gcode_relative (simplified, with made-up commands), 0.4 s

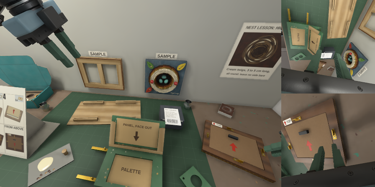R 518 -439 75, 22 31 -93, -29 -89 -36, 20. L 460 278 414, 29 -23 -93, 96 7 29, 34. Base. Camera 183 18 523, 79 17 -59, 21 -98 0

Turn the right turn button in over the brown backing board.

T1 G91 G1 X23.1 Y-9.2 Z-9.2 A-14.1 B9.4 C0.5 S19.8
